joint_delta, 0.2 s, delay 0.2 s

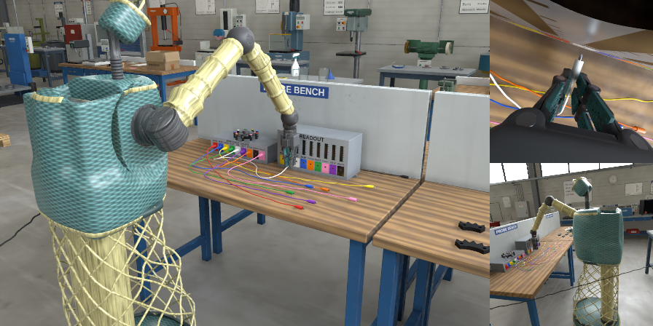R joints 126 -3 -5 91 11 -34 -12, 826 -245 63, 3 0 -100, 5 -100 0, 13. Torso joints 700. Base. Camera -948 -1403 774, 73 60 -32, 63 -78 -2

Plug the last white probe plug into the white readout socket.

R493500500481498489500487
